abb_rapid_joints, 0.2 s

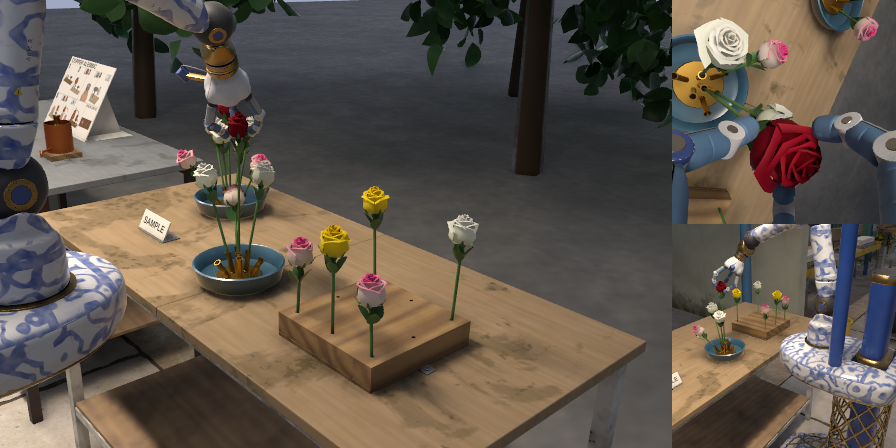R joints -2 5 0 112 34 41 -21, 536 103 296, 42 38 -83, 90 -7 42, 45, tips 0 -29 146, 27 16 146, -28 16 146. Torso joints 574. Base. Camera -237 -1074 611, 62 70 -35, 75 -66 2
MoveAbsJ [-1.7,5.1,-0.4,111.5,33.9,41.4,-21.2], vmax, fine, tool0;
g_MoveTo 45.2;
Set_thumb [0.0,-29.0,146.2];
Set_index [26.5,16.1,146.0];
Set_middle [-27.6,15.9,146.3];
Set_torso [574.4];
Set_base [0.0,0.0,0.0];

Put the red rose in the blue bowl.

MoveAbsJ [-1.6,5.4,-0.4,112.1,34.4,40.7,-22.0], vmax, fine, tool0;
g_MoveTo 30.7;
Set_thumb [0.0,-26.0,145.4];
Set_index [20.5,13.8,145.2];
Set_middle [-20.6,12.6,144.3];
Set_base [0.1,0.1,0.0];
